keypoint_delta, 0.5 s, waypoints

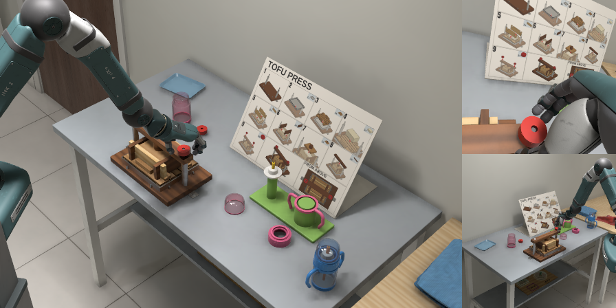R -120 1186 1419, -5 95 29, 99 0 15, 48, tips 15 15 124, 21 78 125, 4 78 125. Base. Camera 2137, 1 65 76, 100 -1 0

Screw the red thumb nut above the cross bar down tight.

R499496523509509443492509470t500500500i500500500m500500500 B500500500
